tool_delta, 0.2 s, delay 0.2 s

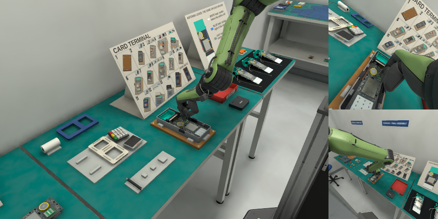R 79 579 781, -2 100 -1, -79 -1 62, 0, tips 21 44 80, 18 48 125, 6 44 74, -10 40 66. Base. Camera 1443, 0 57 82, 100 0 0

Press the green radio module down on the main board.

R500499498500500500500t500500500i499501500m500500500r500500500 B500500500
